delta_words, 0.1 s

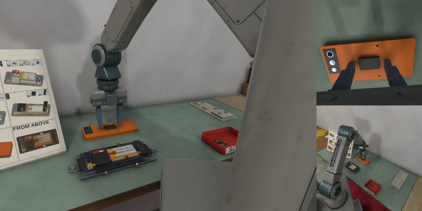R -150 294 613, 1 100 0, 89 -1 46, 54. Base. Camera 325, 2 34 94, 100 -5 0

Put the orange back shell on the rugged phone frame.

R down 6 B500500500
